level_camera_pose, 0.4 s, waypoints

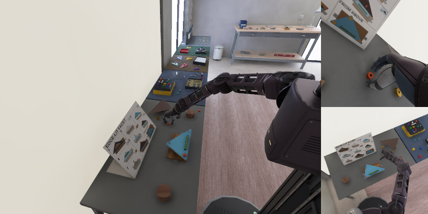R 36 740 830, 0 100 0, -90 0 44, 31, tips 12 17 105, 20 61 105, 5 61 105, -8 34 55, -18 33 50. Base. Camera 1501, -2 59 81, 100 3 0
R509685458500600500410500544031t500500500i500500500m500500500r500500500l500500500 B500500500

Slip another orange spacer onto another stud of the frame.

R509686457500600501410500544031m500501500l500500499
